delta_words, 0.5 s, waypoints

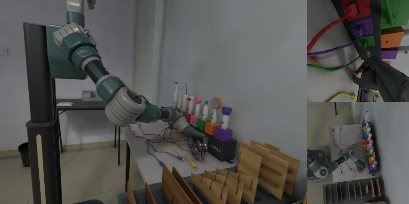R 226 340 600, 8 79 -61, 99 0 13, 0, tips 15 38 125, 15 60 126, 6 43 74, -10 40 66, -22 39 59. Base. Camera 355, 1 17 99, 100 -6 0

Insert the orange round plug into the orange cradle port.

R left 4 up 38 ccw 8 tipleft 3t501506498i501493498m500500495r500500495l501501496 B500500500
